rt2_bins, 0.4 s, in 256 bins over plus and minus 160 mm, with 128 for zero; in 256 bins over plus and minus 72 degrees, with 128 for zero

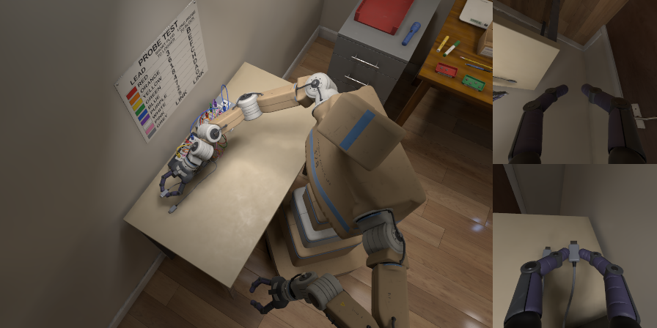R 670 -152 78, 76 31 -58, 51 -84 21, 12, tips 0 -16 145, 0 13 146. L 427 319 165, 67 -12 -73, 17 98 -1, 20, tips 0 18 146, 0 -18 147. Base. Camera 454 424 1389, -9 -42 -90, -97 23 -2

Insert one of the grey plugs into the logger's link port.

0 117 111 161 82 113 175 255 128 136 123 128 117 120 128 128 128 128 128 128 216 128 128 128 128 128 128 128 128 128
